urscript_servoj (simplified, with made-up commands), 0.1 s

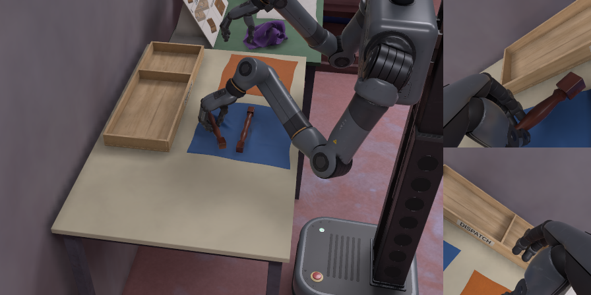R joints 14 16 -9 130 11 -101 22, 526 -210 197, 4 5 -100, 100 1 4, 60, tips 17 8 124, 27 85 125, 6 85 124, -16 86 121. L joints 15 16 -38 110 -14 -94 61, 542 111 73, 5 3 -100, -93 -36 -6, 11, tips 17 -30 124, 25 -59 125, 6 -57 125, -13 -56 121. Torso joints 697. Base. Camera 227 1426 1120, 16 -75 -65, -98 -21 0
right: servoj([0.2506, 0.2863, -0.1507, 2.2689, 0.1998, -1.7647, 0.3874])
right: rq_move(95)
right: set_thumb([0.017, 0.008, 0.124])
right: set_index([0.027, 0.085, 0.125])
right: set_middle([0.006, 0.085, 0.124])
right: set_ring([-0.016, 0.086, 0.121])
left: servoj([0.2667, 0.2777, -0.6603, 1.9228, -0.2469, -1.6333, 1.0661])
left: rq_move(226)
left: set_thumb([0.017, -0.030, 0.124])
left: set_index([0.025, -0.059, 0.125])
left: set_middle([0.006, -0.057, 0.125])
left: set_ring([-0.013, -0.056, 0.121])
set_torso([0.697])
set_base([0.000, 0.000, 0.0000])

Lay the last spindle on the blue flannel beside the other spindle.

right: set_middle([0.006, 0.085, 0.125])
right: set_ring([-0.016, 0.085, 0.121])
left: servoj([0.2320, 0.3024, -0.7091, 1.9884, -0.2118, -1.5795, 0.9845])
left: rq_move(255)
left: set_thumb([0.016, -0.047, 0.118])
left: set_index([0.023, -0.051, 0.122])
left: set_middle([0.006, -0.052, 0.123])
left: set_ring([-0.013, -0.053, 0.119])
